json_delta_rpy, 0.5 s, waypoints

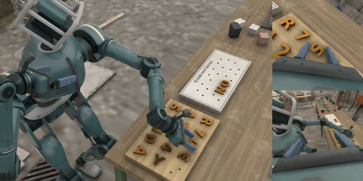R 279 -164 375, 2 93 -38, 99 4 13, 110. L 669 115 23, 59 41 -69, 57 -82 0, 56. Base. Camera 928 -624 1020, -43 58 -69, 80 60 1

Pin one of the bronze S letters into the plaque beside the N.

{"right": {"position": {"x": 0.2, "y": 0.2, "z": 0.0}}, "left": {"position": {"x": 0.5, "y": -0.6, "z": -7.2}, "rotation": {"roll": 0.1, "pitch": -0.1, "yaw": 0.5}, "grip": 0.14}}
